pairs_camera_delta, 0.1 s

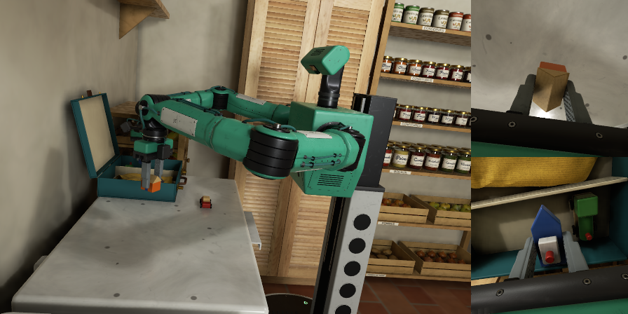R -390 5 1473, -11 97 24, -99 -9 -11, 35. L -236 70 972, -12 97 23, 47 -15 87, 37. Base. Camera 473, 11 -97 -24

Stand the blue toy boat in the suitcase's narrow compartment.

R: position x=+0 y=+6 z=+1 rotation rx=+0.1 ry=+0.0 rz=+0.2 grip=-3 | L: position x=+0 y=+0 z=+0 grip=-2 | base forward=+0 left=+0 turn_left=+0.0
